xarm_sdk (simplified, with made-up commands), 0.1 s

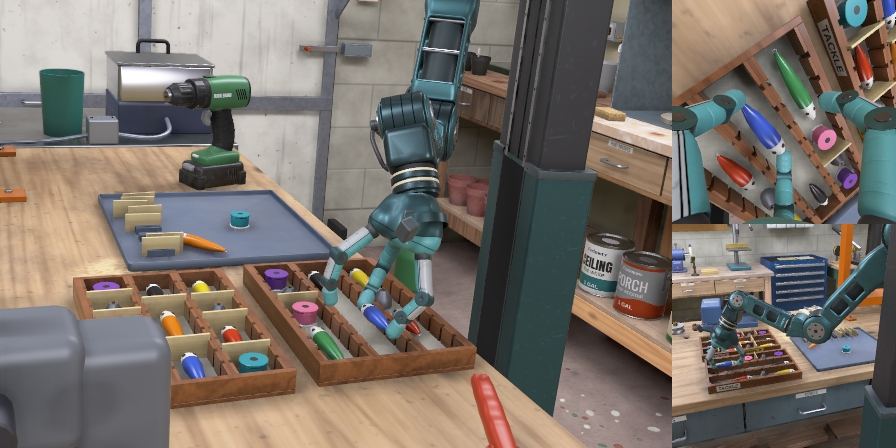R 306 499 63, 40 9 -91, 63 -75 20, 82, tips 0 -51 153, 41 23 152, -44 25 153. Base. Camera 538 1486 490, -18 -94 -30, -98 16 8
arm.set_servo_cartesian([306.1, 499.2, 63.4, 167.5, -20.7, 44.3])
arm.set_gripper_position(472)
arm.move_thumb(0.0, -50.6, 152.5)
arm.move_index(40.5, 23.4, 152.4)
arm.move_middle(-43.9, 25.3, 152.6)
base.move(0.0, 0.0, 0.0)

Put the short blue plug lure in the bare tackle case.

arm.set_servo_cartesian([306.0, 499.3, 59.2, 167.6, -20.7, 44.2])
arm.set_gripper_position(455)
arm.move_thumb(0.0, -48.0, 152.6)
arm.move_index(41.2, 23.2, 152.4)
arm.move_middle(-41.9, 24.4, 152.6)
